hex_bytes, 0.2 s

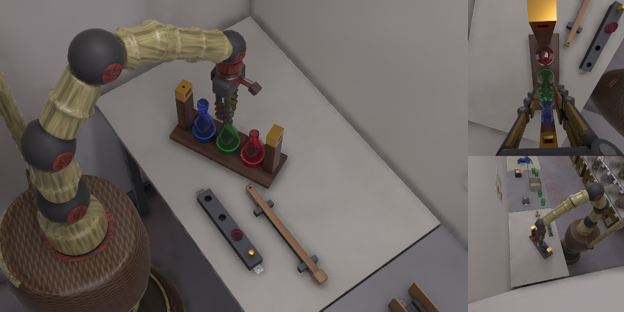R 4 1543 1013, 0 100 -1, -50 -1 -86, 33. Base. Camera 1756, 1 87 49, 100 -1 0

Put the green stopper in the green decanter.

806804851800800800D35800800800
